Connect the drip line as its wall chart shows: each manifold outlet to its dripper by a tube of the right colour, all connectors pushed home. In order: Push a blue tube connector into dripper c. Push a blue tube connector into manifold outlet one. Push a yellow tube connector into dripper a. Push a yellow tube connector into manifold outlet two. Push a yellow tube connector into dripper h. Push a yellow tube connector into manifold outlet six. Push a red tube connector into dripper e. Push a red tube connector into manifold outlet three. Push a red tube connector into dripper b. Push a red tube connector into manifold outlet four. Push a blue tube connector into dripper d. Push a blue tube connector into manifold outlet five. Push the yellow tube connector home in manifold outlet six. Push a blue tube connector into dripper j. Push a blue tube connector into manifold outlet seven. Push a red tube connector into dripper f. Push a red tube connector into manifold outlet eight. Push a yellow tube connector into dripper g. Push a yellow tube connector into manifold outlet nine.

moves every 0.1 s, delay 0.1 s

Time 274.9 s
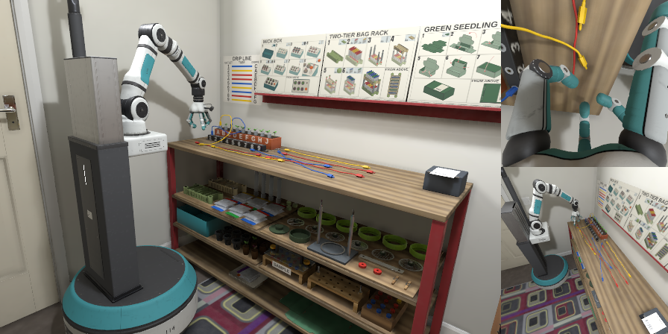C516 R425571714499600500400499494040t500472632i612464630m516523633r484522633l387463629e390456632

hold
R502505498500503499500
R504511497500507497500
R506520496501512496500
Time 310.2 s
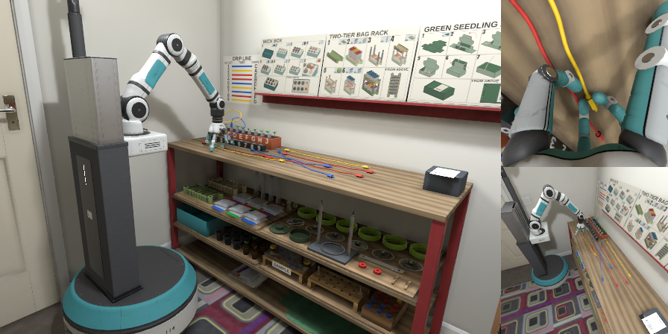C516 R454598697500600500412500548024t500481633i613463629m513516634r488516633l390464631e408466638

Rr510502499
R500502499501500501500
R500501499502500503500m489498496r511502499l490497489
R501501498503500506500t500502499m489498495r511502498
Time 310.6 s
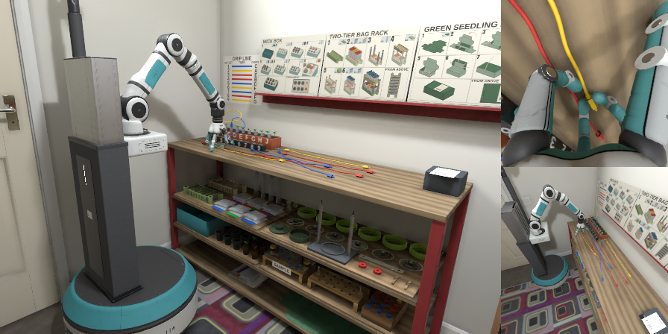C516 R454598697499600501412499548023t500481633i613463629m513516634r488516633l389464631e408466638

R501500498505500508500l490497488
R502497499505500509500t500501499m488497494l490497488
R502492499505500510500l490497487
R503486499505501509500r511500496l490496486
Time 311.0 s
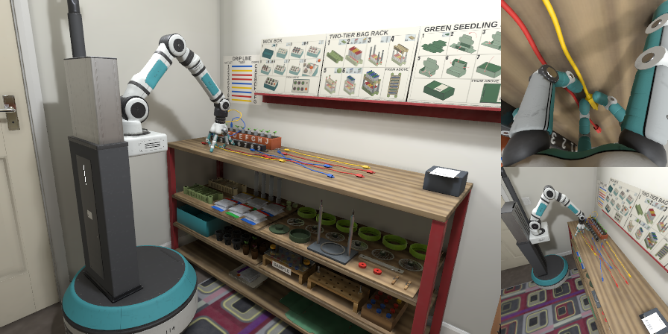C516 R454596697485599508413483547023t500482632i613463629m513516634r488516634l387464629e412466636

R503480499504501507500m487496493l491497487
R503477500504500505500l490497487
R502476500503500504500m487496492l490497486
R502479500502500503500t500501500m486496492r511500495l489497485
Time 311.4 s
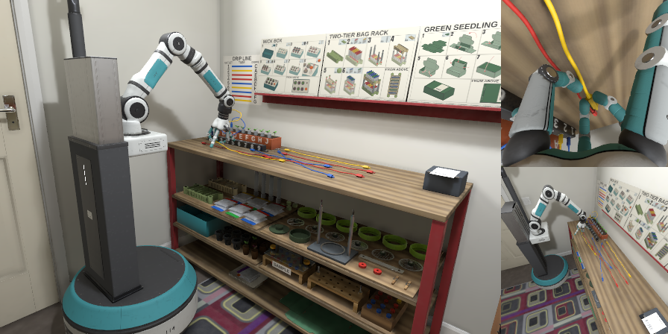C516 R454587697477596513416473547023t500482632i613463629m513516634r488516634l382462624e411464632

R501486499502500502500t500501500m486495492l501501501
R501492499t500501500m486495492r512499495l506502506
Rt500501500m486495491l506502507
R500500499500500501500t500500499m485495491
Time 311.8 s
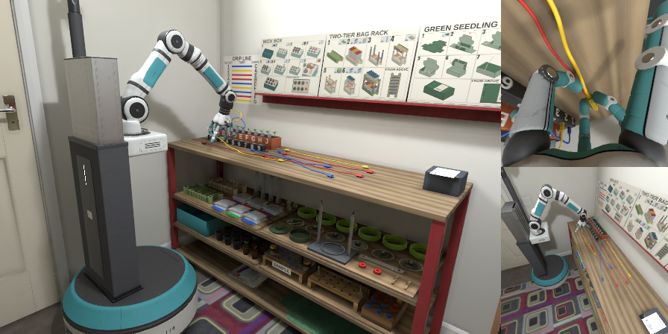C516 R455583697475596514416471546023t500482633i613463629m513516634r488516633l388464630e411463630

Rt500500499
Rm485495491
R496499498500499500500r512499495
R490497498500498500500m485495490
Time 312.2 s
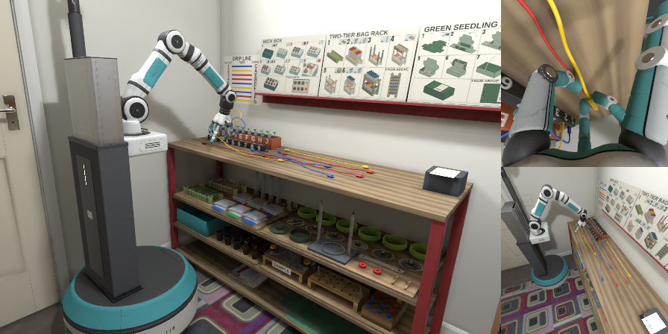C516 R454582697474596514416471546023t500481632i613463629m512516633r488516633l388464630e410463630

R480495497500496500500r513498495
R469492496500495500500t500501500m484495490
R462490496500494500500
R458490496500493500500
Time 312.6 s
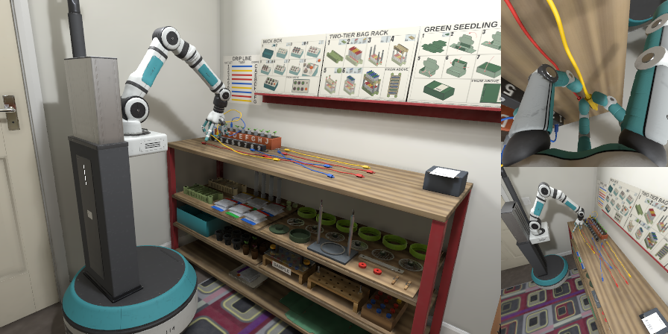C516 R442579696474596512413471540023t500481633i613463629m512515633r488515633l388464630e403458628

R456490495500492500500r513499494
R456489495500493501500m484495490
R457487496500493501500
R458486496500492501500m483495490r514499494
